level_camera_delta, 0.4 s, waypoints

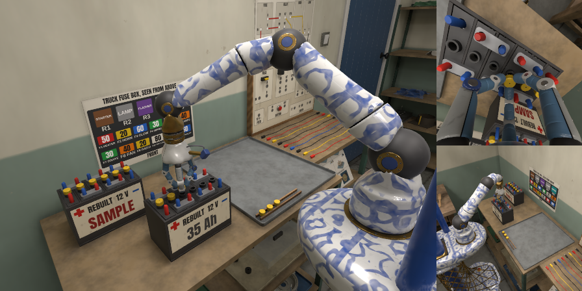R -131 470 685, 3 100 -2, -77 1 -64, 17, tips 0 -16 146, 15 8 146, -15 9 146. Base. Camera 666, -2 45 90, 100 4 0

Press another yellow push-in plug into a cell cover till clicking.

R500518500499500500485t500512494i484493492m517490490 B500500500
